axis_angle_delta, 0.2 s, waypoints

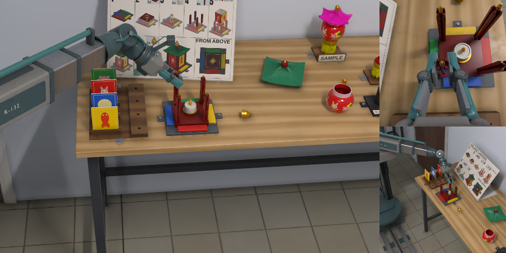R 632 461 117, 71 0 -70, 0 -100 0, 13. Base. Camera 458 -1062 1284, 11 74 -66, 99 -11 3

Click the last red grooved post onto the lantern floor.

position: 0.0 0.0 -0.2; rotation: -0.40 0.91 0.07 0.7; gripper: 0.0
base: 0.0 0.0 0.0
